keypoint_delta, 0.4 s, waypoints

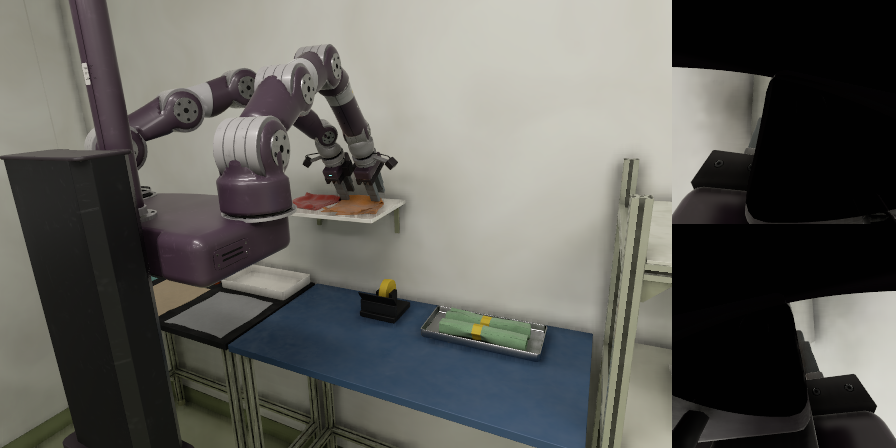R 107 281 1313, 26 86 44, 45 -51 74, 30. L 17 282 1366, 26 86 43, -43 50 -75, 30. Base. Camera 1480, -2 27 96, 100 6 0

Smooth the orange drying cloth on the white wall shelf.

R505490509502498503501496502 L505491508503498505502496504 B500500500
